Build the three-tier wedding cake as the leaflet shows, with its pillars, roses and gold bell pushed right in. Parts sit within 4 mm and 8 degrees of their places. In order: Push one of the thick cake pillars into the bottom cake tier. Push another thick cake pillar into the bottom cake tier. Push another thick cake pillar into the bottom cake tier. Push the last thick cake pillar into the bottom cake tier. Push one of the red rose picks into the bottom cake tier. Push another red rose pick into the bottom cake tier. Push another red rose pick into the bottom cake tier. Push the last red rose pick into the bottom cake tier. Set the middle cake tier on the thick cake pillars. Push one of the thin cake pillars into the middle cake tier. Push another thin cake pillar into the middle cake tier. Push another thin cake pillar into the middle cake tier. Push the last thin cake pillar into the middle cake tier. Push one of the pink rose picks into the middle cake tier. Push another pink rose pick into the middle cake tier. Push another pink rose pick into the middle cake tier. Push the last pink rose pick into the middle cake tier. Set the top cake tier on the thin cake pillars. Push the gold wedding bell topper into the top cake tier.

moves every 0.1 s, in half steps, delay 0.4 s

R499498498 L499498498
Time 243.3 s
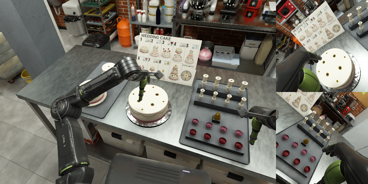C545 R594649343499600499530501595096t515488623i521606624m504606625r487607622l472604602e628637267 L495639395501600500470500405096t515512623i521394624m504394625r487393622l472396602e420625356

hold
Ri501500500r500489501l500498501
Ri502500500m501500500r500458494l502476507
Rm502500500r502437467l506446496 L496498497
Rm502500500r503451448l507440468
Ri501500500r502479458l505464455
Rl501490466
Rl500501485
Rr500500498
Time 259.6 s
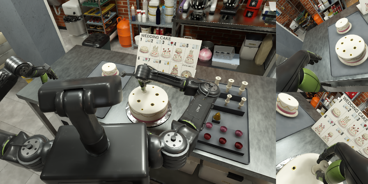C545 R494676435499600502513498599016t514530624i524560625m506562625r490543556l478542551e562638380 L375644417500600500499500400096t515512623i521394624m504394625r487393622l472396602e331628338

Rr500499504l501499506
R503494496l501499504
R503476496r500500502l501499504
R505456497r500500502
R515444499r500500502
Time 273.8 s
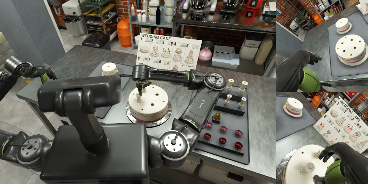C545 R494663417499600499513501599042t515518624i524575626m506575625r490540565l479539560e566625377 L374644417500600500499500400096t515512623i521394624m504394625r487393622l472396602e331628338

R607496516
R609496515502504499500
R609496515
R607496516
R607496516502502499500
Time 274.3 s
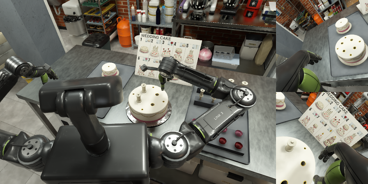C545 R523660422498600499515502599042t515518624i524575626m506575625r490540566l479539560e584626357 L375644417500600500499500400096t515512623i521394624m504394625r487393622l472396602e331628338

R607496516
R607494516499504498500
R607494516
R607496516502502499500
R604496515502502499500
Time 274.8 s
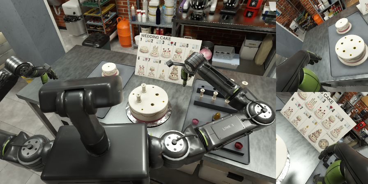C545 R552659427498600499517501599042t515518624i524575626m506575625r490540566l479539560e591629342 L375644417500600500499500400096t515512623i521394624m504394625r487393622l472396602e331628339

R606496514e499496498
R606496514502502499500e498492505
R604498515502504499500
R604502515
R600506515
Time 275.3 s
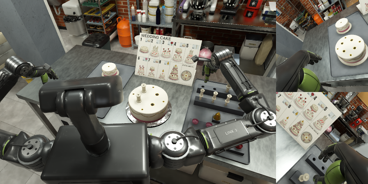C545 R581659432499600499519501598042t515518624i524575626m506575625r490540566l479539560e593630336 L375644417500600500499500400096t515512623i521394624m504394625r487393622l472396602e331628339

R591510514
R565514511
R537516504501502497500
R515510499
R504500498
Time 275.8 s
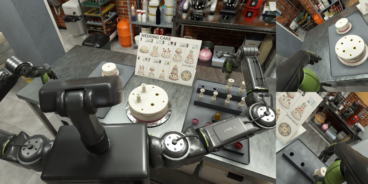C545 R610659436499600500521501598042t515518624i524575626m506575625r490540566l479539560e592629341 L375644417500600500499500400096t515512623i521394624m504394625r487393622l472396602e331628339

hold
hold
hold
hold
R496496497
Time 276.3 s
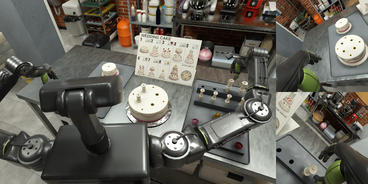C545 R620663438499600500521500598042t515518624i524575626m506575625r490540566l479539560e590630346 L375644417500600500499500400096t515512623i521394624m504394625r487393622l472396602e331628338

R495496498
hold
hold
R497518499
R496538500
R496550497
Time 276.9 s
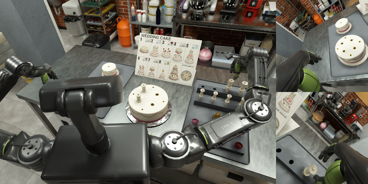C545 R620663438500600500522500598042t515518624i524575626m506575625r490540566l479539560e590630345 L375644417500600500499500400096t515512623i521394624m504394625r487393622l472396602e331628338

R497552499t500506500i500493500m500495500
R499548498t500512500i500487500m500489500
R499536498t500511500i500487499m500489500
R498518496t500510500i500493499m500488500
Rt500505500i500495500m500495500
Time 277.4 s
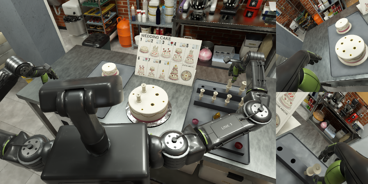C545 R619670438500600500521500598042t515518624i524575626m506575625r490540566l479539560e590632344 L375644417500600500499500400096t515512623i521394624m504394625r487393622l472396602e331628338

Rt500499500i500501500m500500499
Rt500504498i499499499m500499498l500500499
Rt501509497i499497499m500496498r500500497l500500498
Rt501512496i499495498m500495498l501500497
Rt500508498i500496499m500495499r500500497
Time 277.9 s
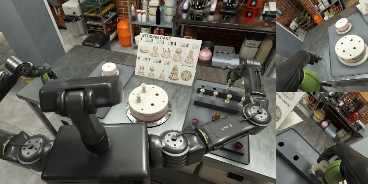C545 R619678438500600500522500598016t515530625i524561625m506562626r490540566l479539560e591634343 L375644417500600500499500400096t515512623i521394624m504394625r487393622l472396602e331628338

Rt500506499r500500497l501501497
hold
Rr500500497l500500498
R499494498t500507498r500500497l500500498
R499478498
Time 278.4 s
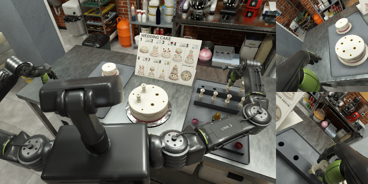C545 R619678438500600500522500598015t516532623i523561625m506563625r490540563l479539557e591634343 L375644417500600500499500400096t515512623i521394624m504394625r487393622l472396602e331628338

R497456499
R496438497r499501498l500501498e497478508 Le501502502
R494428496e496474506
R485416496
R469412495500498500500r500502499l500501499
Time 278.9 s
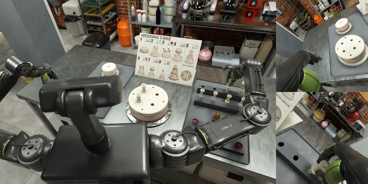C545 R620677438500600500522500598015t516531624i524560625m506562625r491540559l479539553e591634344 L375644417500600500499500400096t515512623i521394624m504394625r487393622l472396602e331628338

R441420493
R418436490500498500500
R405454486
R398468486500498500500t500509498i499496499
R396480487500496500500t500510497m500495498
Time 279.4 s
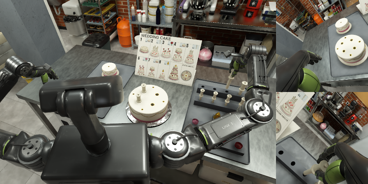C545 R616657438500600500521500598015t516531624i524560625m506562625r490541556l478541551e590628345 L375644417500600500499500400096t515512623i521394624m504394625r487393622l472396602e331628339

R395490488t500511497i499495499
R392496487498498501500m499493498e498490501
R394498486498496501500i499494498e497492508
R394496486t501511497e494498516
R392500487e491492522
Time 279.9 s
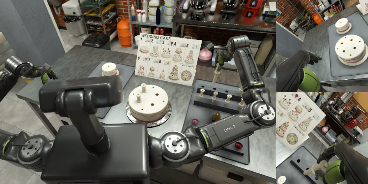C545 R591646435500600501519499598015t515531624i524560625m506562625r490542556l478541551e591627341 L375644417500600500499500400096t515512623i521394624m504394625r487393622l472396602e331628339

R394500486501496502500e489494528
R394498486e485490534
R394500486e479486543
R394502486498498501500
R395502488500496500500
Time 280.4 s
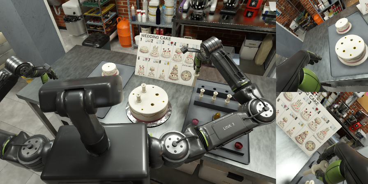C545 R562646432500600500517500599014t516531624i524559625m506561625r490542556l478541551e590625344 L375644417500600500499500400096t515512623i521394624m504394625r487393622l472396602e331629339

R397504489500496500500
R401508487
R410514487
R436518491500498500500
R463518493
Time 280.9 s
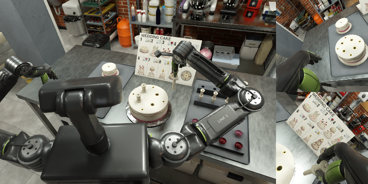C545 R533647429500600500514500599014t516531624i524559625m506561625r490542556l478541551e584623355 L375644417500600500499500400096t515512623i521394624m504394625r487393622l472396602e331628339

R485510496t499509497i499496499m500495497
R496502497t499507498i499497499m501496498r500501500e500494500
hold
Rt500508498
hold
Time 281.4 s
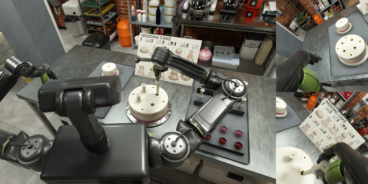C545 R513651427500600500513500599014t516531624i524559625m506561625r490542556l478541551e576622367 L375644417500600500499500400096t515512623i521394624m504394625r487393622l472396602e331628339

hold
R504498498
R505498497
hold
hold
hold
